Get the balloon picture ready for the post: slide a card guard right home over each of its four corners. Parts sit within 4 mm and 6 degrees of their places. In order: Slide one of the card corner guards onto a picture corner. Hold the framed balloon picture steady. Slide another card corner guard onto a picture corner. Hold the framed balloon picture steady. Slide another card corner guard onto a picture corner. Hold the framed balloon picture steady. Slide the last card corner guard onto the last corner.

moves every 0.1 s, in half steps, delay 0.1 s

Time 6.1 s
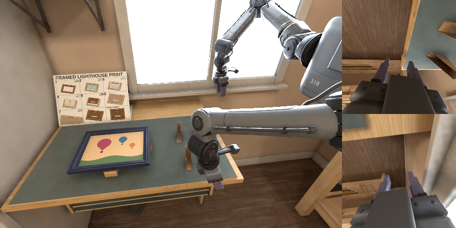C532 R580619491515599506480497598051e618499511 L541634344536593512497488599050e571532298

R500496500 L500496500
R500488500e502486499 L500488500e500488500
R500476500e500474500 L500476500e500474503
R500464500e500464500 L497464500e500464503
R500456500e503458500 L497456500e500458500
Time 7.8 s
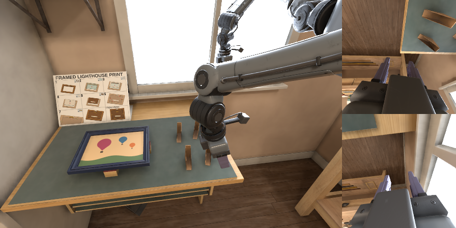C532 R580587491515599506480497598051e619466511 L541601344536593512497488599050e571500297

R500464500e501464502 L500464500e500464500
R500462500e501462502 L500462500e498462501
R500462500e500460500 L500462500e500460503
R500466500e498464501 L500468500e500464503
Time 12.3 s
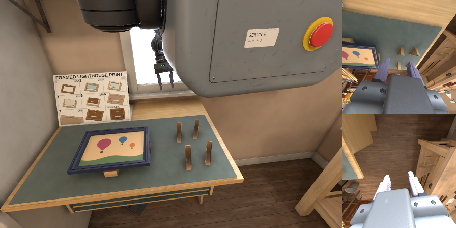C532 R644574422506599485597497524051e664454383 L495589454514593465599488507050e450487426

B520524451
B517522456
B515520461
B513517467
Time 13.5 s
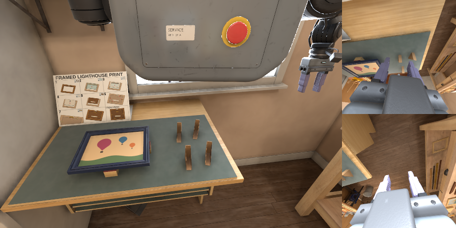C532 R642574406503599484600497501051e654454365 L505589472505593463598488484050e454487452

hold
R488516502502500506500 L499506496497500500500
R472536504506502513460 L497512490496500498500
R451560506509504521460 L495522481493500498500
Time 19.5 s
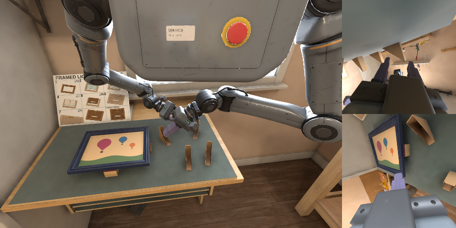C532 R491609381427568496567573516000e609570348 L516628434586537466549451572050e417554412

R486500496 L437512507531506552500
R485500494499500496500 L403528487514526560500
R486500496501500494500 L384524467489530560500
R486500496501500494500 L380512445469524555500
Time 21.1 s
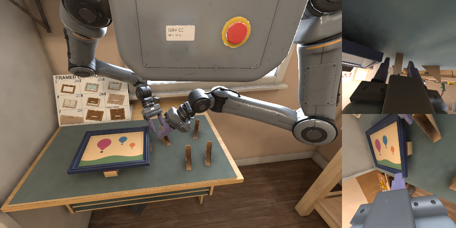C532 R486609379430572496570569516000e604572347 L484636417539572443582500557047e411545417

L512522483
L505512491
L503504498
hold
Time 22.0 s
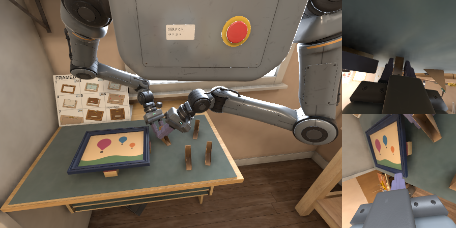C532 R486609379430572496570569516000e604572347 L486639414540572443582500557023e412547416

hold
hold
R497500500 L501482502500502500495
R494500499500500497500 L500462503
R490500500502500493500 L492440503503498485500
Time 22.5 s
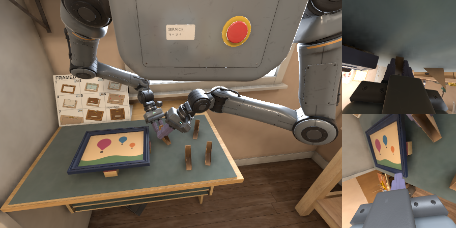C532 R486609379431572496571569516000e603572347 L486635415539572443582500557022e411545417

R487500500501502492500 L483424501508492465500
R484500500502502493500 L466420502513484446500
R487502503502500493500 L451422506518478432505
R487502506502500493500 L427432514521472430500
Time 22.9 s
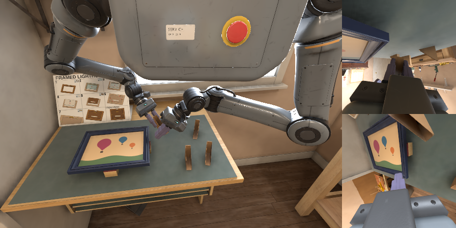C532 R483610380435576498575564516000e598574348 L480618416568558455570466563022e390535402

R486502511504502492500 L403440526523468433500
R486506514504502492500 L385454532526466439500
R485506520504502492500 L375468535529466449500
R486506521505502493500 L369478535533464461500
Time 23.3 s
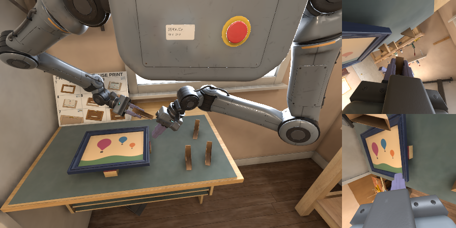C532 R480610383440580500579559517000e593575351 L456608422595526484531430565021e378524386

R485506520505502493500 L368484530533464471500
R487506516505502493500 L379490522532466482500e484480454
R487506516505502493500 L392494519532468492500
R488508514505502493500 L405498512529468498500
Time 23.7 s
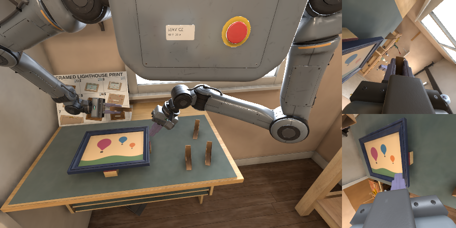C532 R476612386444583504582555518000e589576355 L430605428598513513505413549021e375519376

R490506516505502493500 L417506505524468501500
R490506513503500495500 L424510501522468503500
R488508514503502495500 L421514496522462505500
R486512514503502495500 L413518487525452509500
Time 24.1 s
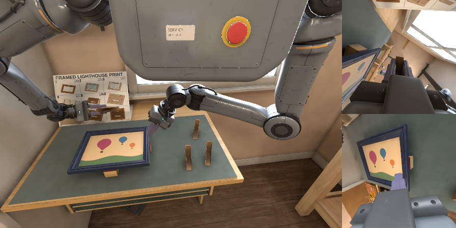C532 R474614390448585508584550519000e587577359 L413606429592511538497406533021e376523362

R483512514505502493500 L405522476524444511500
R482516516505502493500 L392532463523434513500
R481524518505504491500 L386544453521430517500
R483538514504504486500 L390564442515432519500
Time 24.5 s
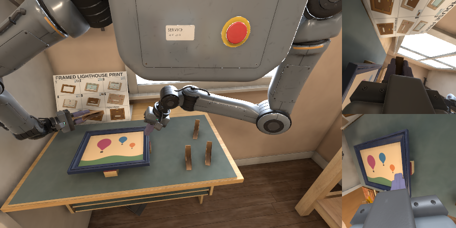C532 R470618393453587512587545519000e582576367 L390613421564509576497401514021e386534340

R486548511503504485500 L401578443509442518500
R493546508501504489500 L436580454506460513500
R500536503 L472570474502476509500
R500526500 L495548491
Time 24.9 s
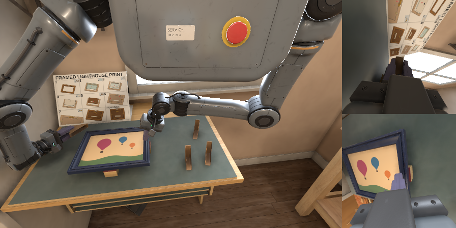C532 R468627395460591514591537517000e578576372 L375628412536509593503400509021e400549337

R500518500 L507524499
R499508498
hold
hold
R500506500 L505504503500504500500
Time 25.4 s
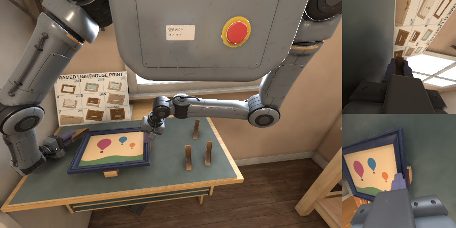C532 R468629395460591514591538517000e579576373 L376631412535510593504400509021e401551338

L509508505500506500500
L512506506500506500500
L514502502500506500500
L513498500503506500500
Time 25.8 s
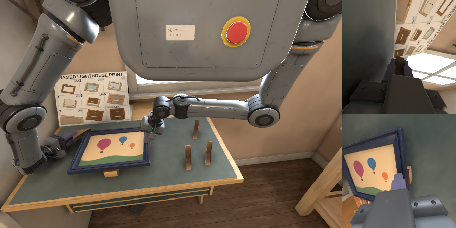C532 R468629395460591514591538517000e579576373 L378632413539510592504400509021e401552340

L510496500504506499500e506512513
L513494500508506497500e508514517
L513494500509506498500e508512514
L510492500509506498500
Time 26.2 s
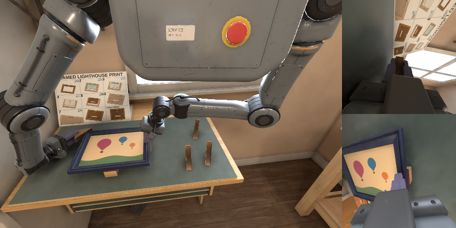C532 R468629395460591514591538517000e579576373 L380631413542506591504400505021e402554343

L516494500508508497500
L521496501506512498500
R500508500 L526498500502516499500
L529498498499516498500
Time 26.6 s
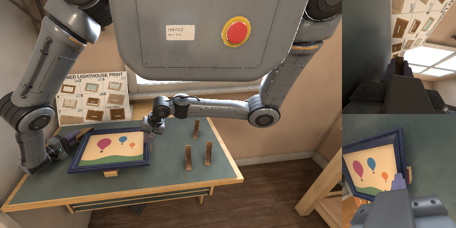C532 R468629395460591514591538517000e579576373 L383631413548502588503400500022e402555346

L529498495499514498500
L525500493502514499500
L521500494500512500500
L518498496499508498500
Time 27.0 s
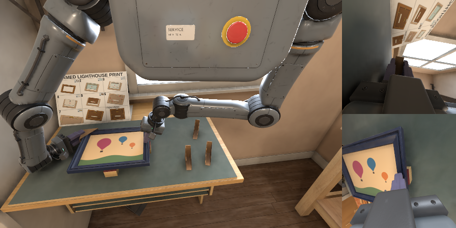C532 R468629395460591514591538517000e579576373 L389631412557502582503400500022e401554346

L516498495
L510498497
hold
L508502501500500500500
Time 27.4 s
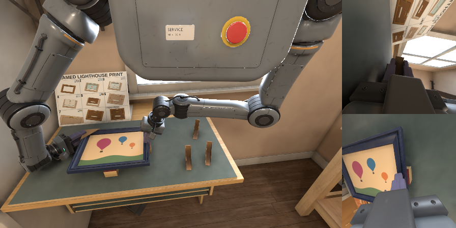C532 R468629395460591514591537517000e579576373 L391630411560502580503400500022e400553345

L508502501
L508502501500500500528
hold
hold
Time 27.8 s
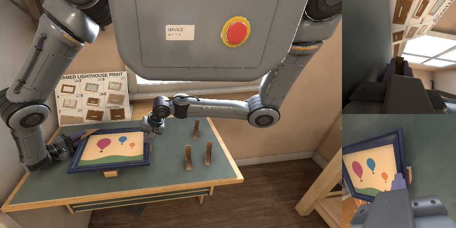C532 R468629395460591514591537517000e579576372 L391630411560502580503400500022e400553346

hold
hold
hold
R500506500 L496500501500496500500
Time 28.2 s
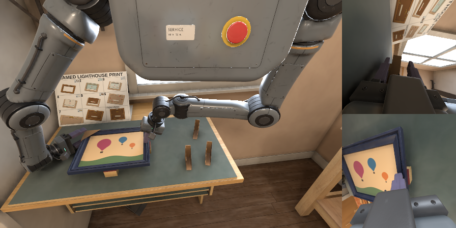C532 R468629395460591514591538517000e579576373 L392631411560502580503400500050e400553345

R500502500 L481502508500490500500
R502496499 L464502513500484500500
R503484498 L454494519500476500500
R503470495501502502500 L454480519499474498500
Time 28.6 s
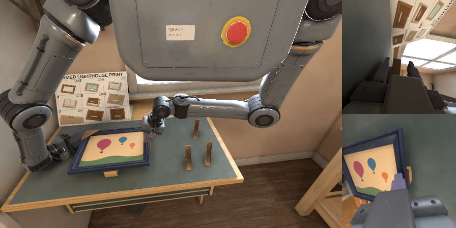C532 R468629395460591514591537517000e579576372 L386631413553502585503400500050e401554345

R508456488502506506500e522498505 L470444524
R512448483502508512500e536496513 L499414534496506498500
R509462480500506513500e536496513 L544416549491538495500
R504482479500502513500e529496510 L585438555484564490500
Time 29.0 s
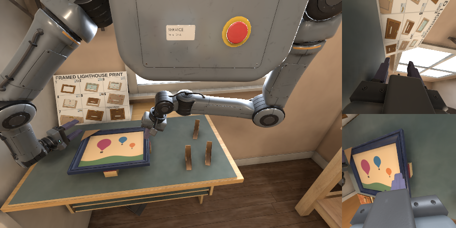C532 R470619391455588516589543514000e585575374 L384617419551504586501400504050e391540338

R502490480500500513500 L606456546479576489500
R503490478497502512500 L612468529476576489500
R501488479497502512500 L607474512474564490500
R501486482499500511500 L601478502477550490500
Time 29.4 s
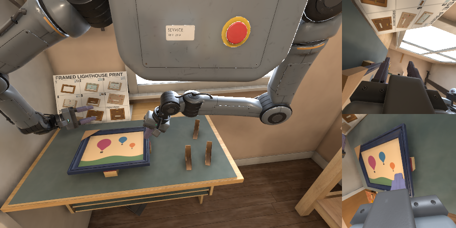C532 R471616387448584516585551512000e590574375 L407608428588509547499402520050e377526360

R501486482497500510500 L597482494477544490500
R502486480496500511500 L599482490477542490500
R502488483496500511500 L592480491480536491500
R503494488498500507500 L564484490485524494500
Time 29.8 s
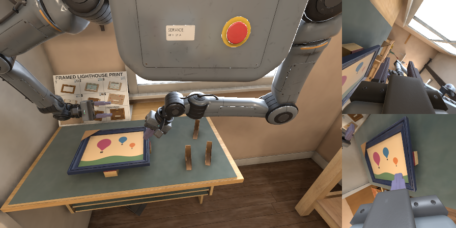C532 R471613383441579514581558511000e594574374 L429604427599507515501407537050e375521375

R501496492498500504500 L535490493490514497500
R498498497 L512496496
L503498500
L500500500500502500500
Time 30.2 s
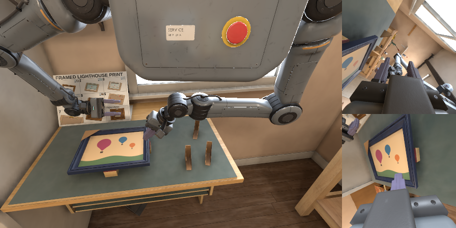C532 R471612381439578514579560510000e595574374 L435602426600505506502410543050e375520378

hold
hold
B500500502
L500500500 B503499512
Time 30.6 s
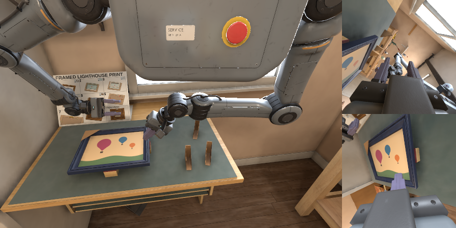C532 R471612381439578514579560510000e595574374 L435602426600505506503410543050e375520378

B507499529
B512498545
B514498555
B515498558
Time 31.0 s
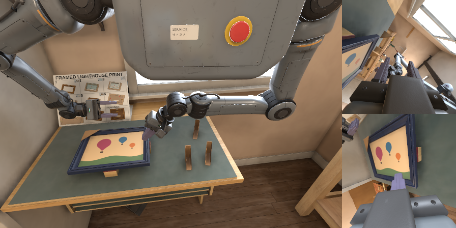C532 R469612380438578507578561518000e593574388 L429602421599506516498410543050e374520365

B514499553
B510499542
B506499524
hold
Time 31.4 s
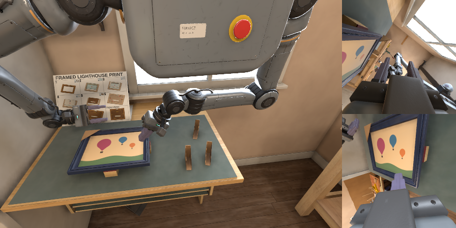C532 R466612379437578498574560529000e588574402 L421602413595506530492410542050e375520352

hold
hold
hold
hold
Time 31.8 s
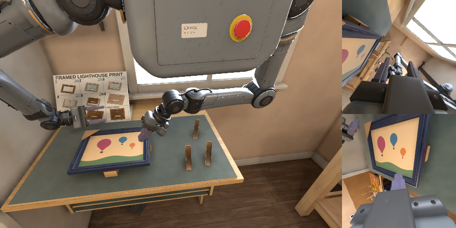C532 R466612378437578498574561529000e589574402 L421602413595505530492410542050e375520352

R500498497498500501500 L520502502496506498500
R502494493498502504500 L545504502492512496500
R507490487495502507500 L582506504488522494500
R507488479493502508500 L612508500481534495500
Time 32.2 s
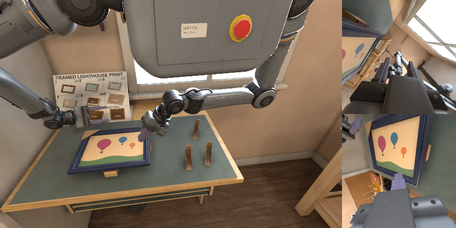C532 R467612377436576497573562528000e590574402 L428603413597505524493412546050e375523357

R507486477493504511500 L631508498477544503500
R507484477492504512500 L637506489476548511500
R509482475492504512500 L636508479479552519500
R507482474490504510500 L636514472481554525500
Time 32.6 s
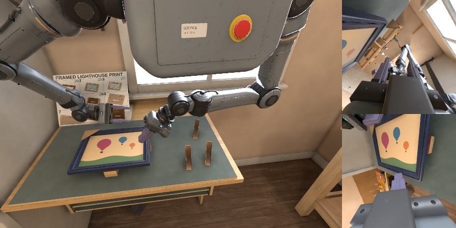C532 R468608372430571495568570522000e594573400 L457604411599510490513421560050e379529375

R509482475489504512500e519496492 L633520468485554532500
R509482475489504512500e521496494 L628526462487552538500
R510482474489504512500e521496488 L620540458494550543500
R510480474489506512500e522496485 L613554456497550548500
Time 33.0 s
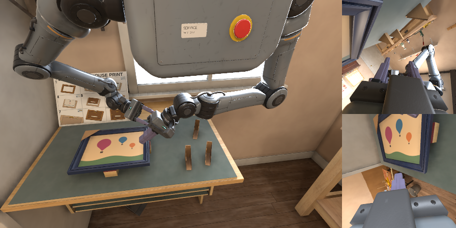C532 R470604367424564491563577514000e599572398 L485610404582530451556437554050e393539397

R511480476490506510500 L603566456501548550500
R510478477489504509500 L593574457505546552500
R508482478489504509500 L576568458507544553500e666522590
R508484481491504507500 L561556462507542553500e675508573
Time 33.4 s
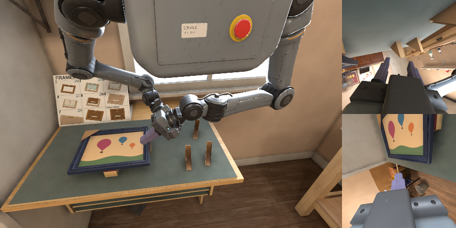C532 R472600361419557489557582505000e603572394 L507625394543555428590465527050e426547419

R506486485492504506500 L546538471507534548500e663496552
R504490489 L533520477507526538500e633486532
R501494494497502502500 L517508489505516526500e589482522
L508502494503508513500e546484512
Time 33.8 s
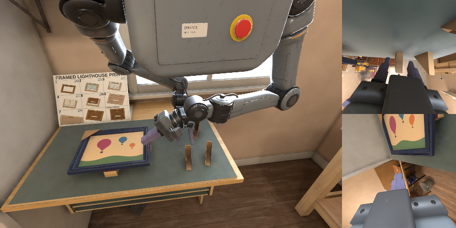C532 R473597358416554489554584500000e605571392 L516632388505566425600497503050e455545428

Le515490506
L500500500
R500500500
hold
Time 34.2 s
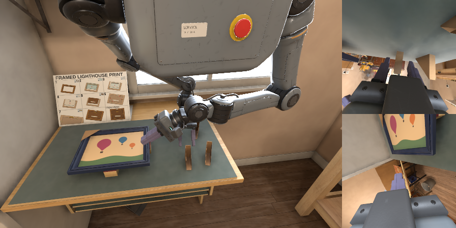C532 R473597358416553489554584499000e605571392 L516632388501567426600500501050e457543428

L502500499500500500494
L501506492
L499518480500500500484
L500526472
